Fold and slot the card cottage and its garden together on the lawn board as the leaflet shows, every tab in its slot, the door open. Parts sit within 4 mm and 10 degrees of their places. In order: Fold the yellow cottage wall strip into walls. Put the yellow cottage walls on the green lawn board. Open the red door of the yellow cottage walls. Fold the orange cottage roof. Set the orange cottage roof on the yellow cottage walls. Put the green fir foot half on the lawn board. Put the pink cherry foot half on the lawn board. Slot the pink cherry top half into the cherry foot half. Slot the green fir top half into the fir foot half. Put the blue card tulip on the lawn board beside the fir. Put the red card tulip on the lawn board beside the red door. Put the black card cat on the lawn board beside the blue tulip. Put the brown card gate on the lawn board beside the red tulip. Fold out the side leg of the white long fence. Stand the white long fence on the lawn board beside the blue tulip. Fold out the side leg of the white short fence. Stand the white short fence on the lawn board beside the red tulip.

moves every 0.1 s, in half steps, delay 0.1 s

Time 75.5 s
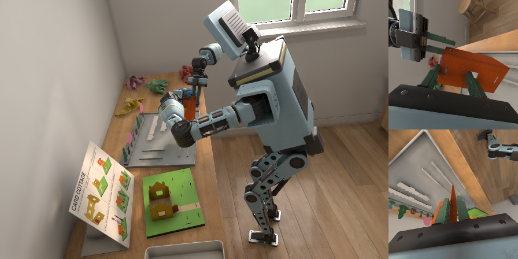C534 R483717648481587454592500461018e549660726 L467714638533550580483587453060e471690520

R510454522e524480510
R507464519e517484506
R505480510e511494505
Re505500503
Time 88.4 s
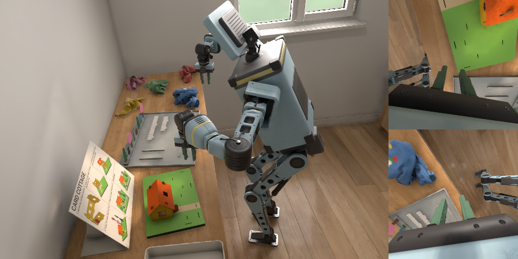C534 R499707676500600500596500471031e556647727 L475723513500600500404500529030e525671454

B503502533
B503502540
B503502546
B503503553
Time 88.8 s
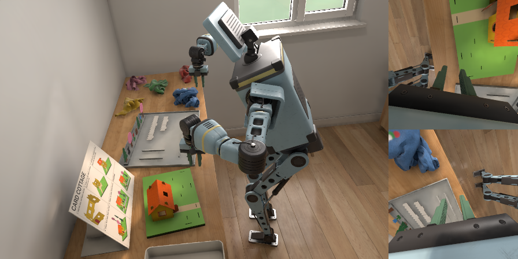C534 R488707664500600500598499482031e538647722 L483723500500600500401500517030e539671448

B504503560
B504503565
B505504569
L500500500 B505504573
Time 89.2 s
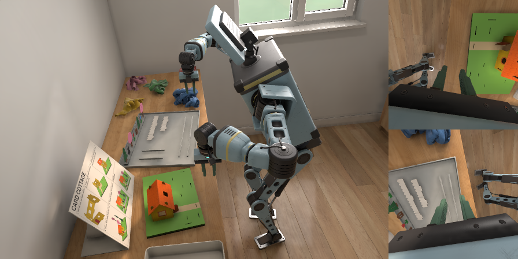C534 R475707646501600500600499499031e518647713 L498723484500600500400500500030e559671442

B505504577
B505504580
B506505581
B506505582
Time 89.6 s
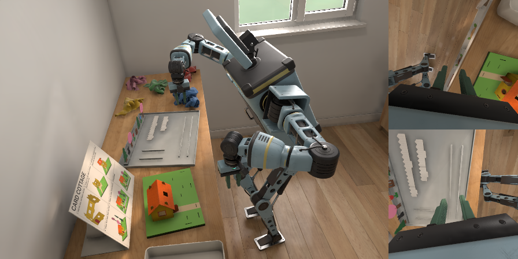C534 R461707613501600500597499526031e481647687 L526723463500600500404500474030e599671439

B505505582
B505504581
B505504578
B505504576
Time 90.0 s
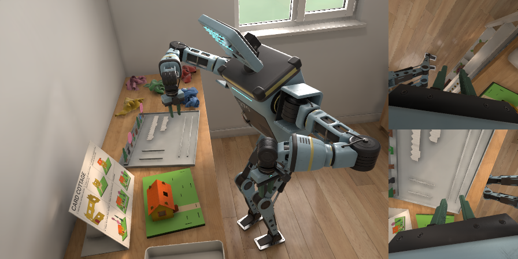C534 R456707581501600500587499549031e458647657 L556723451500600500413500451030e633671446

B505504573
B505504569
B505503564
B504503559
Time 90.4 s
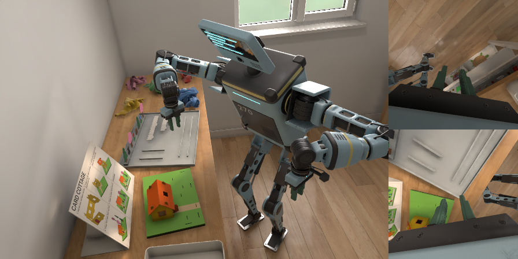C534 R458707552500600500575499566031e444647627 L584723447500600500425500433030e660671458

B503503552
B503503545
B503502539
B502501531
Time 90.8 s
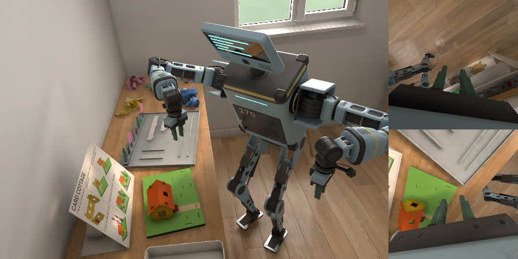C534 R463707534500600500565499576031e438647606 L603723447500600500436500423030e676671470

B501501523
B501501515
B501500507
hold
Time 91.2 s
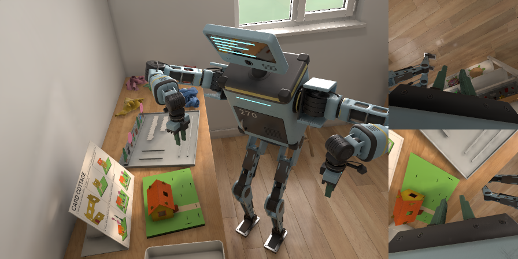C534 R465707528500600500561500579031e437647599 L609723448500600500440500420030e682671474

hold
hold
hold
hold
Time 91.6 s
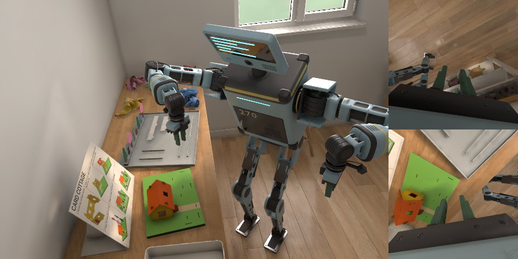C534 R465707528500600500561500579031e437647599 L609723448500600500440500420030e681671474

hold
hold
R474506512498512499500
R444514526495524497500
R419520539492534497500
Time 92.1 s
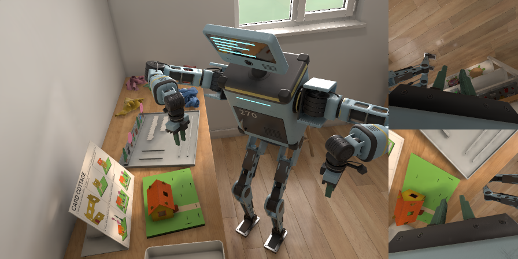C534 R463707528501600500564500577031e436648601 L609723448500600500440500420030e681671474

R406522545492542497500
R402524548490544496500e504532580
R399526548490544496500e508532578
R398524547490546496500e510534567
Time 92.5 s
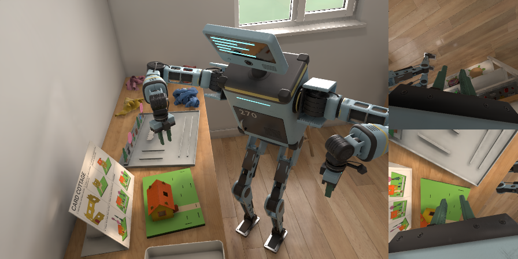C534 R441713539503600492586502552031e436657622 L609723448500600500440500420030e681671474

R397524549492546497500e512528557
R397524549492544497500e511524547
R399522546490544496500e512520538
R406524545492542497500
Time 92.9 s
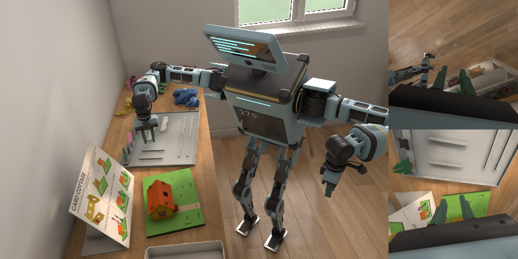C534 R418718550502599485598501519031e439663633 L609723448500600500440500420030e681671474

R416522540494538499500
R437514529494528499500
R458508519496518500500
R480504509
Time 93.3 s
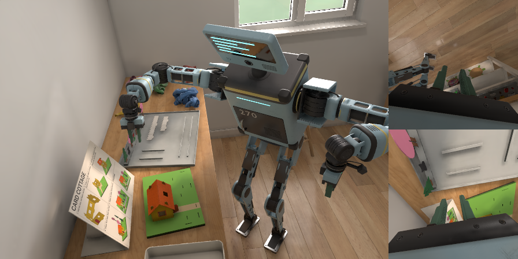C534 R402722558499598479600499494031e440665636 L609723448500600500440500420030e681671474

hold
hold
hold
R500500500
R500500500500502500500
